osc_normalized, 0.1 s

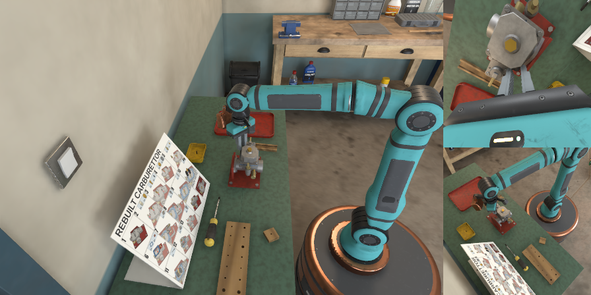R 638 47 120, -5 3 -100, 48 88 0, 16. Camera 338 846 871, 33 -67 -66, -91 -41 -4

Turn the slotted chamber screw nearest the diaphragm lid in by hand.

[0.000, 0.000, 0.000, 0.000, 0.000, 0.000, 0.71]
